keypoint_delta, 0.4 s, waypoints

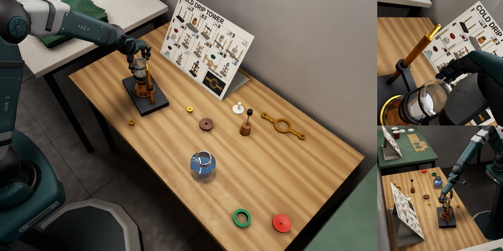R -194 780 833, 0 100 -1, 48 1 87, 71, tips 15 4 124, 24 90 126, 7 90 126. Base. Camera 966, 0 82 57, 100 0 0

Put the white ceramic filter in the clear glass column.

R500484500499500495503500503t500499500i500501500m500500500
